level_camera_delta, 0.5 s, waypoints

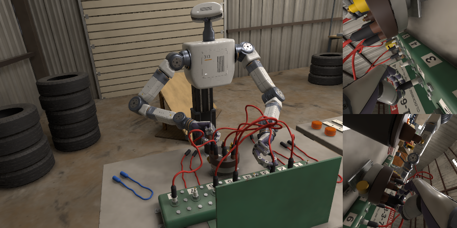R 137 523 914, 14 23 -96, 99 -11 12, 11, tips 12 33 123, 23 58 126, 6 60 125, -10 43 56, -22 42 51. L 344 550 758, 22 27 -94, 97 4 24, 11, tips 13 -34 124, 26 -60 125, 5 -60 125, -10 -43 56, -22 -42 51. Base. Camera 674, -3 37 93, 100 9 0

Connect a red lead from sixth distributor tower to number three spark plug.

R501496499500500501489t509542477i495475488m499478488r500500500l500500500 L500495499500500499490t509459476i493525488m500522488r500500500l501500500
